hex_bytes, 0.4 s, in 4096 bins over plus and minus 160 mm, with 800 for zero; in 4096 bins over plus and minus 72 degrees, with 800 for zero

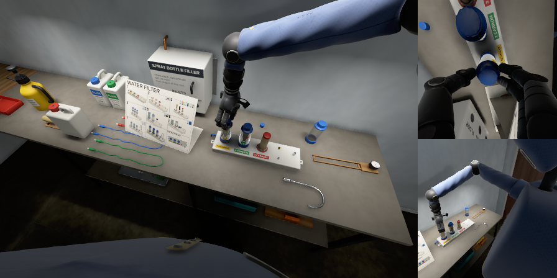R 90 641 595, 0 100 0, -61 0 -79, 44, tips 0 -34 176, 15 32 178, -15 33 178. Base. Camera 825, 0 80 60, 100 0 0

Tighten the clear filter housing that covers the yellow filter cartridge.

7E28018017FF80C340B57800800800800800800800800800800800800
